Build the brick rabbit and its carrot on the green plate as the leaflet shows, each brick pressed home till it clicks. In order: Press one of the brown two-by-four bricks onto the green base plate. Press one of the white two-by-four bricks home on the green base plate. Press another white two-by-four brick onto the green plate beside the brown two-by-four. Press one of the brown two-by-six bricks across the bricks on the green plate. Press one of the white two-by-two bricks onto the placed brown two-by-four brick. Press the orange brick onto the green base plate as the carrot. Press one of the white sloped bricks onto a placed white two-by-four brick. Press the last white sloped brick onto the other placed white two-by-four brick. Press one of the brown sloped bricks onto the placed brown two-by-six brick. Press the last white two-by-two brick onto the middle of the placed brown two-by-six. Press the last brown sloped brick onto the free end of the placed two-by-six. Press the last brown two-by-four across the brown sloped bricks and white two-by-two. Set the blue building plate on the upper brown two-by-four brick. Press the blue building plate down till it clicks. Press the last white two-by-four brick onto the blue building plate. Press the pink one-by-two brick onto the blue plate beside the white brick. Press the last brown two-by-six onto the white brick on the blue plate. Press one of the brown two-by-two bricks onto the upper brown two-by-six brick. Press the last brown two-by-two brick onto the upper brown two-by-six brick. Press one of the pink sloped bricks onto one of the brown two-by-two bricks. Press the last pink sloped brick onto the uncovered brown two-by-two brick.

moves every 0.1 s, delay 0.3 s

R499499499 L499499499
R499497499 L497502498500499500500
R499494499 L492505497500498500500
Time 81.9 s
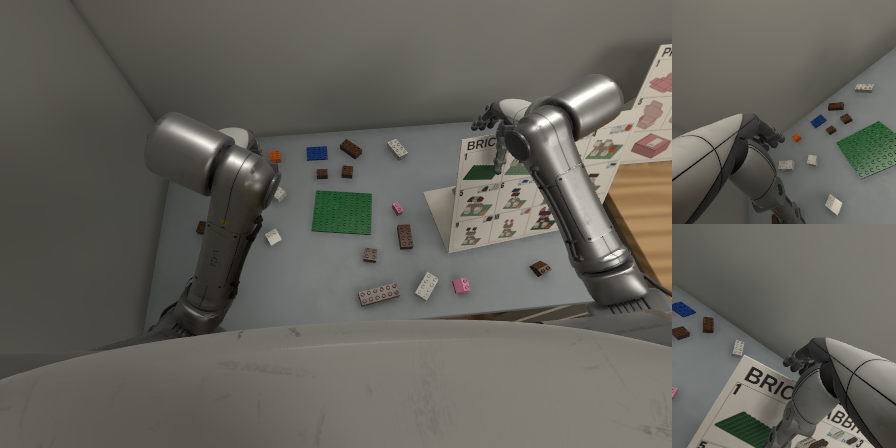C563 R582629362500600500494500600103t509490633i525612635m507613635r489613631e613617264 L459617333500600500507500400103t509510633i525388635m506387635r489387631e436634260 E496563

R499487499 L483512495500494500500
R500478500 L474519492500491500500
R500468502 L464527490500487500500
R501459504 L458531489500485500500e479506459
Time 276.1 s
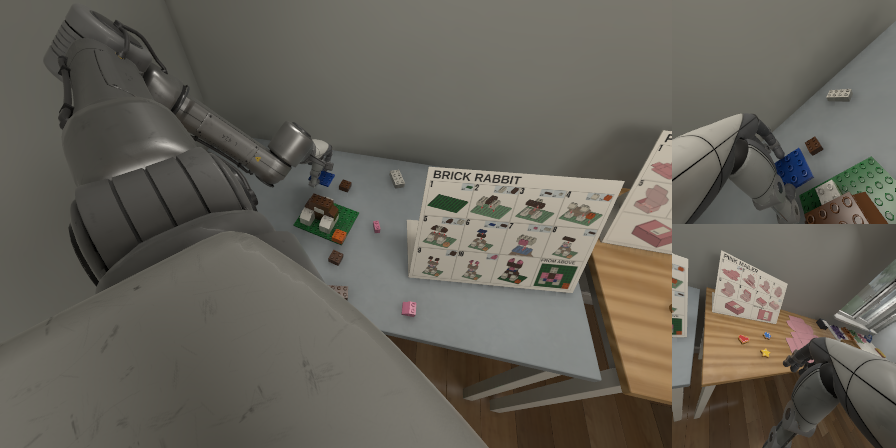C555 R663598228500600500583500556103t509490633i525612635m507613635r489613631e609601152 L488658401500600502462501407026t515480622i518425624m507452568r489454561e414552359 E555555

L499507479499502500500
L499514490
L499517496499501500500
L499513499
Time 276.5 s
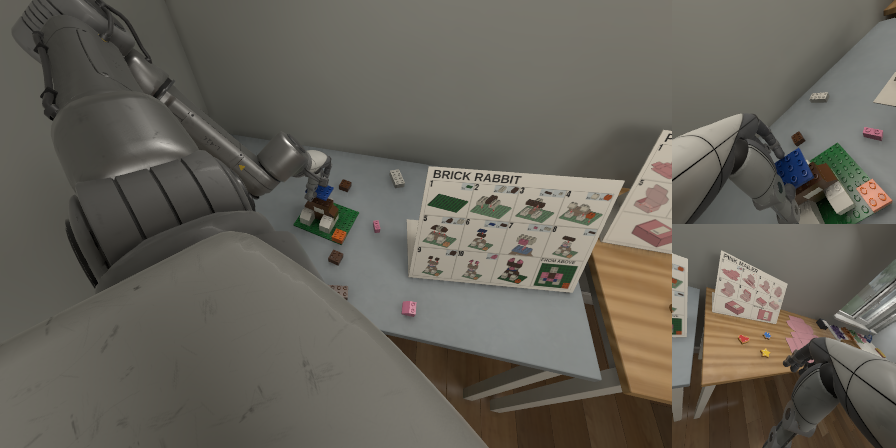C555 R663598228500600500583500556103t509490633i525612635m507613635r489613631e609601152 L488655386500600501458501409026t515480622i518425624m507452568r489454561e411546357 E555555

L499508499
hold
hold
L499499499
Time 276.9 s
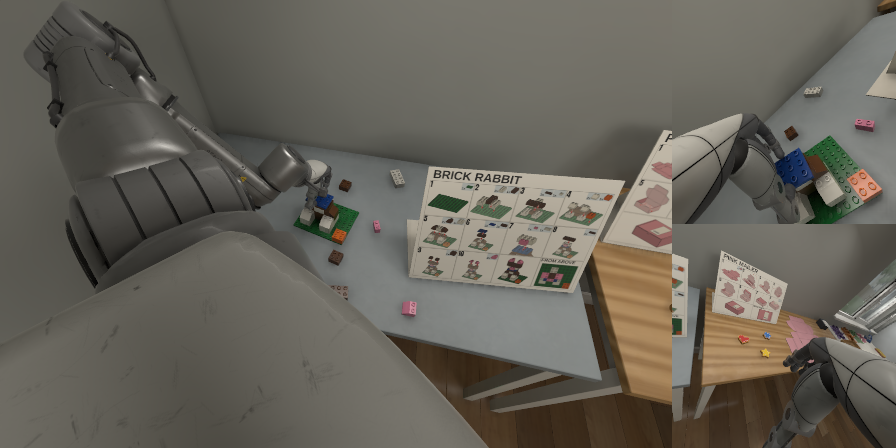C555 R663598228500600500583500556103t509490633i525612635m507613635r489613631e610601152 L488660385500600500457500410026t515480622i518425624m507452568r489454561e410552356 E555555

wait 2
L499501500499498498500
L498504501499497497500
L498504500
L500502499
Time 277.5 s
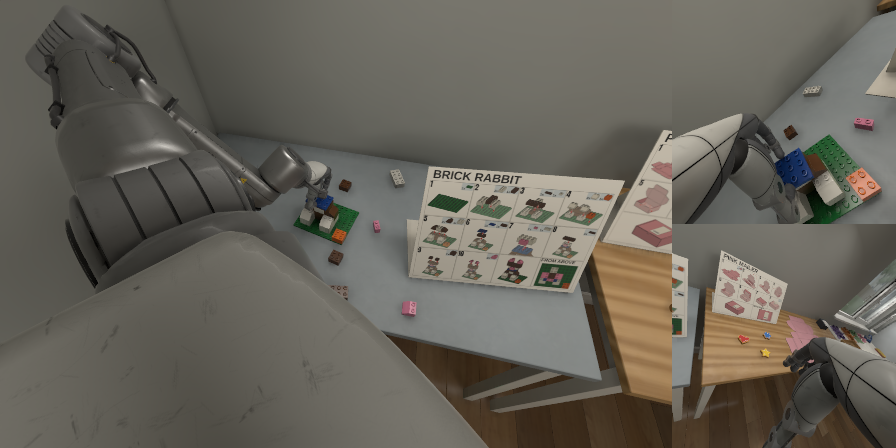C555 R663598228500600500583500556103t509490633i525612635m507613635r489613631e610601152 L488661385500600500457500410026t515480622i518425624m507452568r489454561e410552356 E555555

L500500500500500499500
L500500500
hold
L501499498
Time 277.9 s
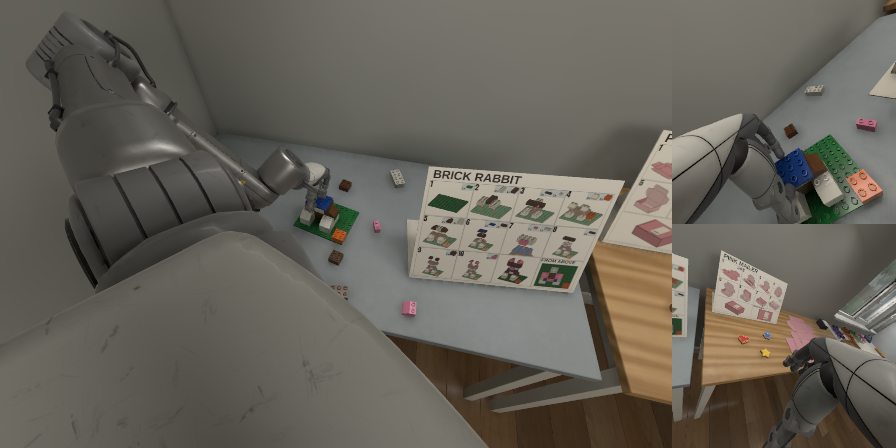C555 R663598228500600500583500556103t509490633i525612635m507613635r489613631e610601152 L487662385503600499459500409026t515480622i518425624m507452568r489454561e410554355 E555555

hold
L499500497
L498500499
L498500500
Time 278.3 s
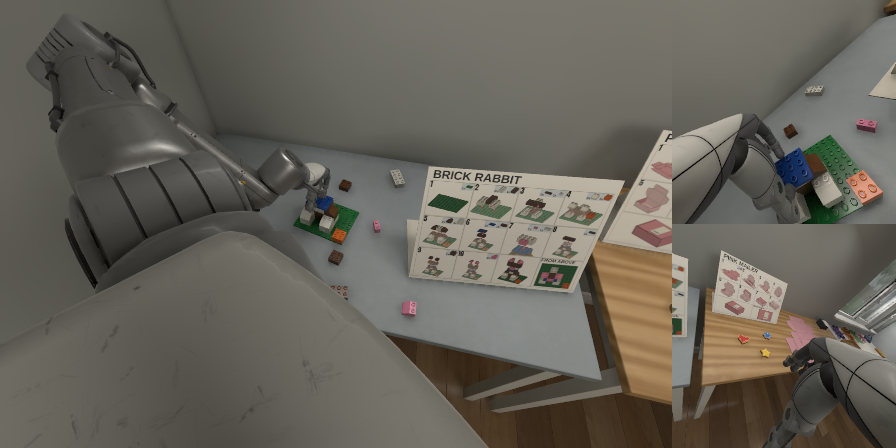C555 R663598228500600500583500556103t509490633i525612635m507613635r489613631e610601152 L488663385503600499459501409026t515480622i518425624m507452568r489454561e409554355 E555555

hold
L500500499
L500501499
hold
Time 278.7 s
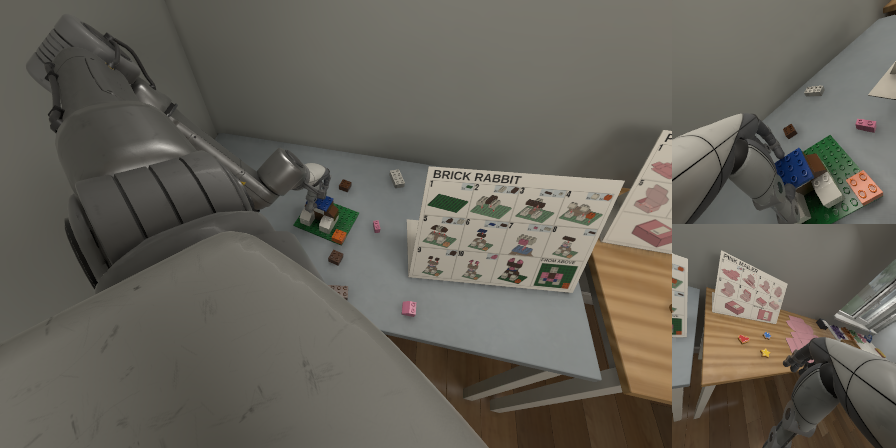C555 R663598228500600500583500556103t509490633i525612635m507613635r489613631e610601152 L487663385503600499459501409026t515480622i518425624m507452568r489454561e409554355 E555555

hold
Lt501493499i500506498
L500500499t500501500i500501500
Li500499500
Lt500501500
L499499499t500502500i500498500
Lt500502501i500498500
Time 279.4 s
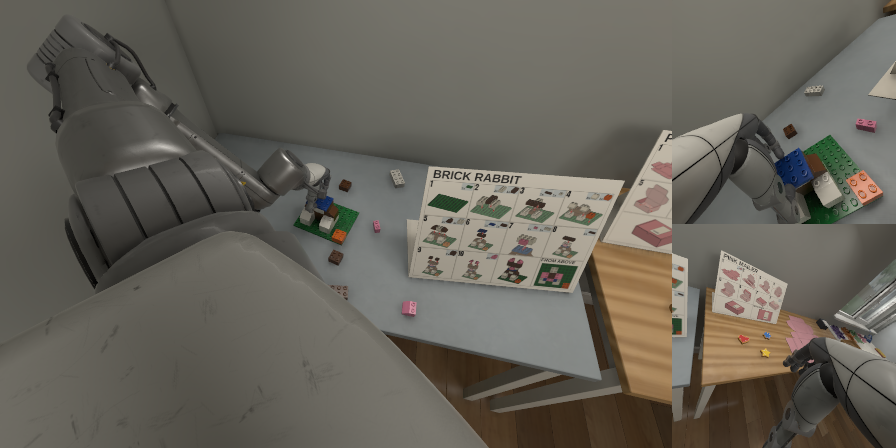C555 R663598228500600500583500556103t509490633i525612635m507613635r489613631e610601152 L488663385503600499459501409026t515481622i517425624m507452568r489454561e409555355 E555555

Lt499505504i500494500m500500501r500500501
Lt498507508i499489505m500501506r500502505
Li499490506r500501506
Lt499503502m499500507r500501506
Lt500499499m499500506r500501505
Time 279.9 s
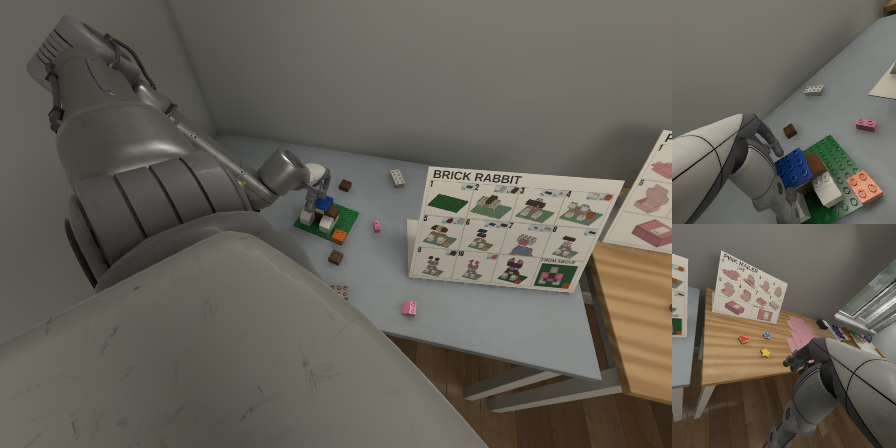C555 R663598228500600500583500556103t509490633i525612635m507613635r489613631e610601152 L487663385503600499459501409036t513487627i517417625m507452570r489455563e409554355 E555555

Lt501498498r500501504
Lm500501503
hold
L500498499m500500501
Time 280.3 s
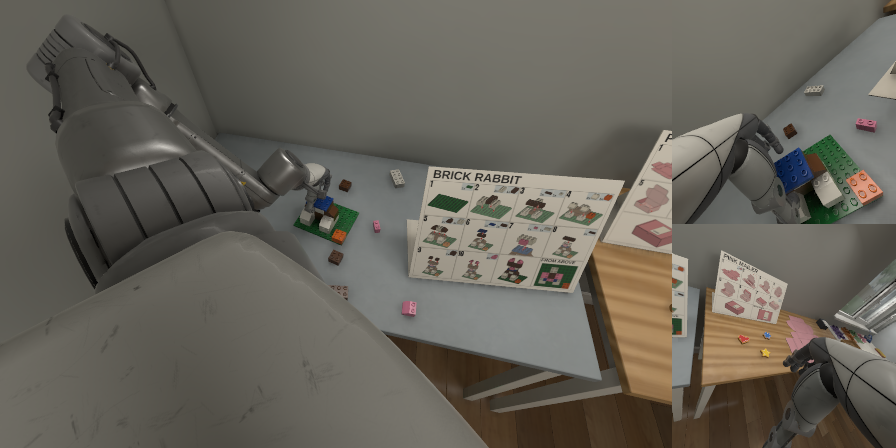C555 R663598228500600500583500556103t509490633i525612635m507613635r489613631e610601152 L487663385503600499459501409040t513488629i516411630m506453578r489456569e409554355 E555555

hold
L500496499
L499493499
L499488499
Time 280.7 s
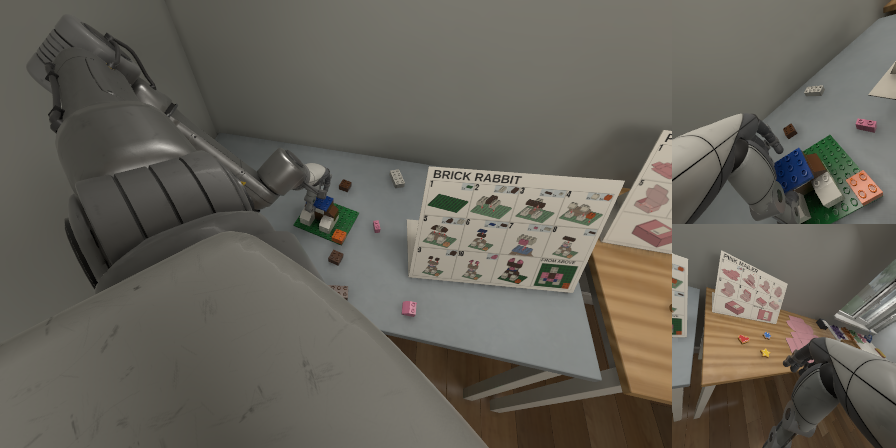C555 R663598228500600500583500556103t509490633i525612635m507613635r489613631e610601152 L488663385503600499459501409038t513487628i516411630m506453580r489457571e409554355 E555555

L500484499
L500484499
L499487499
L499491499
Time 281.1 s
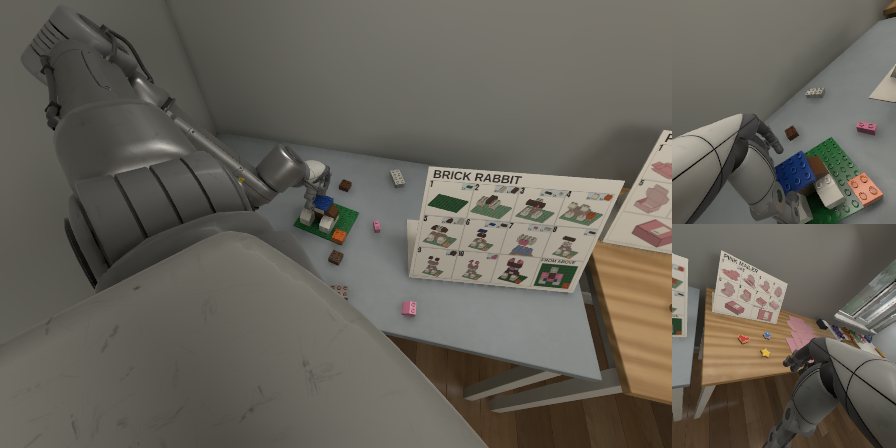C555 R663598228500600500583500556103t509490633i525612635m507613635r489613631e610601152 L488659385503600499459501409038t513487628i516411630m506453580r489457571e409552355 E555555

hold
hold
hold
Lt500497501i500496500m500500501
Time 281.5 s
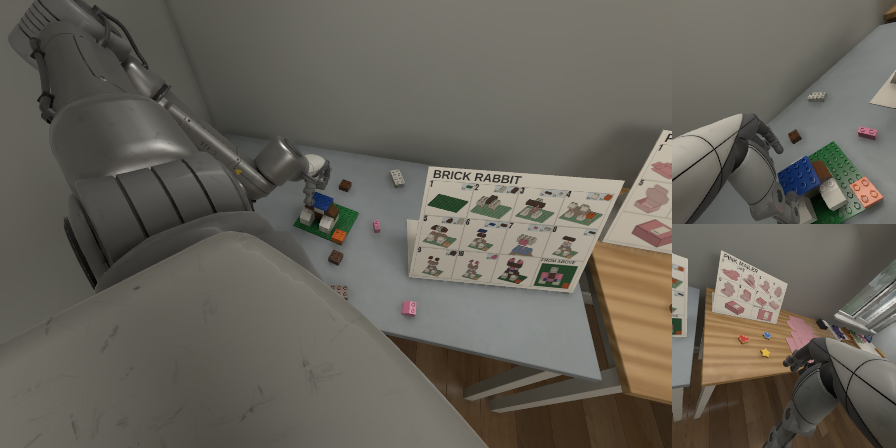C555 R663598228500600500583500556103t509490633i525612635m507613635r489613631e610601152 L487655385503600499459501409038t513487628i516411630m506453580r489457571e410546356 E555555

Lt503481504i501483501m500501516r500501508
Lt508453500i505456492m498469549r498492536
Lt512431486i507445478m497412546r495447557
Lt514430470i510458476m499392512r490400532
Li508480484m501423482r491405497
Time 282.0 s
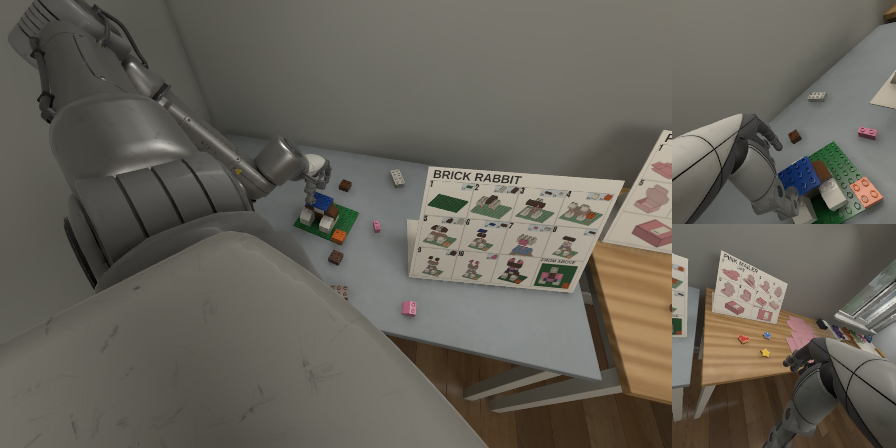C555 R663598228500600500583500556103t509490633i525612635m507613635r489613631e610601152 L488655385503600499459501409030t516466632i518388630m506450606r490458586e410546356 E555555

Lt505479482i505493493r499448480
Li500502502m500494495
Lt499506500i493525521m499522514r503506505
Lt496524499i490560533m499573517r503547518
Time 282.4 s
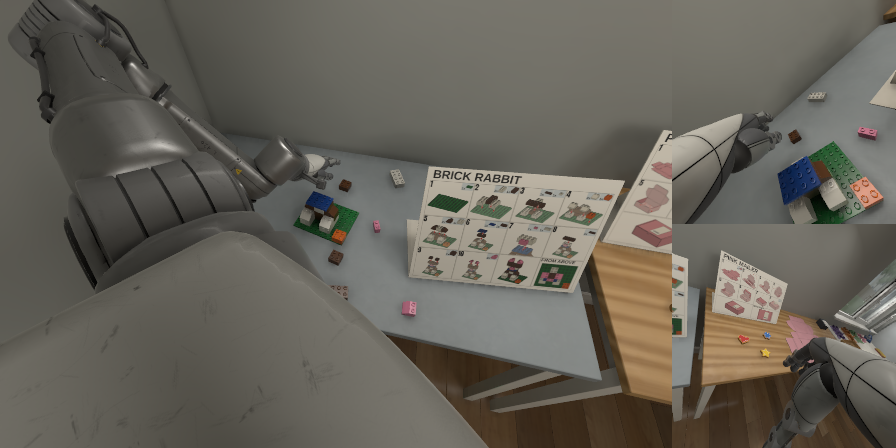C555 R663598228500600500583500556103t509490633i525612635m507613635r489613631e610601152 L488655385503600499459501409037t530398604i528346606m505341617r479352614e410546356 E555555

Lt494543491i492586523m501602480r506593497
Lt494547485i497573507m503579450r507589456
Lt497530484i501539498m502533453r505550447
Li501514497m501506479
